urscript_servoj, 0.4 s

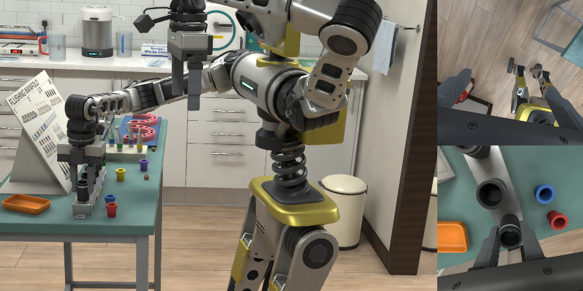R joints 67 25 -69 82 -113 98 164, 499 -114 66, 0 0 -100, -93 37 0, 29. L joints -13 130 43 106 135 -99 40, 338 272 389, 0 0 -100, 0 -100 0, 110. Torso joints 473. Base. Camera 595 1270 626, -30 -91 -30, -95 30 5
servoj([1.1646, 0.4299, -1.1960, 1.4370, -1.9646, 1.7047, 2.8587]) # right
rq_move(187) # right
servoj([-0.2353, 2.2692, 0.7500, 1.8468, 2.3484, -1.7249, 0.6930]) # left
rq_move(0) # left
set_torso([0.473])
set_base([0.000, 0.000, 0.0000])

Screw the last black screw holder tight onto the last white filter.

servoj([1.1620, 0.4294, -1.1978, 1.4350, -1.9664, 1.7008, 2.8591]) # right
rq_move(162) # right
set_base([0.000, 0.000, -0.0002])
